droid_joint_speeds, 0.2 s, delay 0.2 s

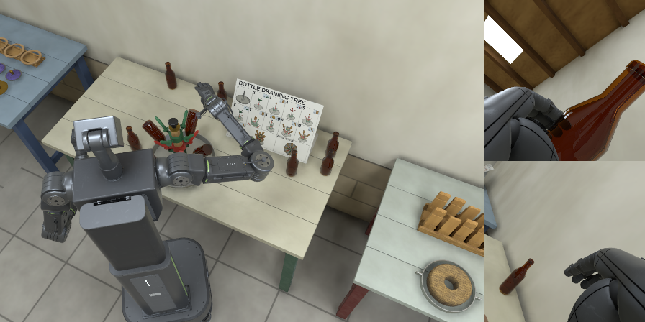R joints -4 71 7 122 53 -38 23, 520 -331 299, 48 13 -87, 84 22 50, 81, tips 13 -10 103, 18 89 104, 3 90 105, -10 90 103, -23 88 85. L joints -6 22 -17 96 30 45 22, 504 188 213, 87 -48 11, -13 -44 -89, 43, tips 12 -10 104, 17 -65 105, 3 -65 105, -10 -67 102, -23 -65 92. Torso joints 708. Base. Camera -750 -302 1727, 54 -9 -84, -18 -98 -1

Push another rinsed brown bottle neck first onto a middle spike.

[0.00, 0.00, 0.00, 0.00, 0.00, 0.00, 0.00, 0.00, 0.000, 0.000, 0.000, 0.000, 0.000, 0.000, 0.000, 0.000, 0.000, 0.000, 0.000, 0.000, 0.000, 0.000, 0.000, 0.18, 0.10, -0.33, 0.36, -0.71, -0.08, -0.58, 0.65, 0.000, 0.000, 0.000, 0.000, 0.000, 0.000, 0.000, 0.000, 0.000, 0.000, 0.000, 0.000, 0.000, 0.000, 0.000, 0.000, 0.000, 0.000, 0.00]
